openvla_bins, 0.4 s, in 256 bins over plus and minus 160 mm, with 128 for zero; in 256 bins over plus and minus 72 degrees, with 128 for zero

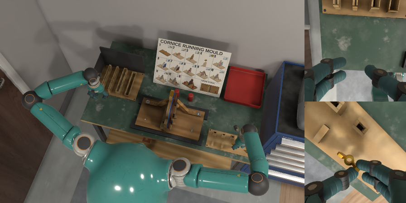R 474 245 1710, 3 44 90, 87 -45 19, 0, tips 0 -4 141, 12 9 144, -12 18 147. L -294 -27 1740, 4 44 90, 96 22 -15, 28, tips 0 23 146, 12 -22 147, -12 -22 147. Base. Camera 1718, -3 -44 -90

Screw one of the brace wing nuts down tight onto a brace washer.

119 119 128 128 120 110 0 128 128 128 128 128 128 128 128 128 128 128 128 128 128 128 57 128 128 128 128 128 128 128 128 128 128 128 128
